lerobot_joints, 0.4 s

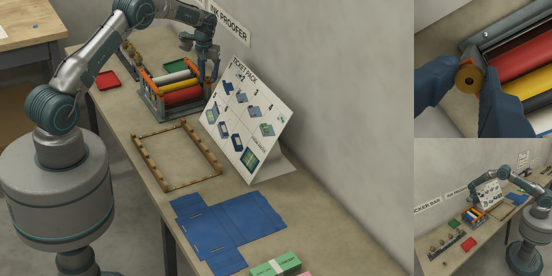R joints -23 56 66 0 58 -22, 672 277 129, -1 0 -100, -71 70 0, 28. Torso joints 275. Base. Camera -156 -1455 1324, 34 71 -61, 90 -44 -1
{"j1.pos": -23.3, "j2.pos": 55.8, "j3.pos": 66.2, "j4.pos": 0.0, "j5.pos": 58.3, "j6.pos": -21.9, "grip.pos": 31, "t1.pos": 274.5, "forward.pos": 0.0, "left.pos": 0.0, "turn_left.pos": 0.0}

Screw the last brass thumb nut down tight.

{"j1.pos": -23.3, "j2.pos": 57.7, "j3.pos": 62.4, "j4.pos": 0.0, "j5.pos": 59.9, "j6.pos": 30.6, "grip.pos": 21, "t1.pos": 274.6, "forward.pos": 0.0, "left.pos": 0.0, "turn_left.pos": 0.0}
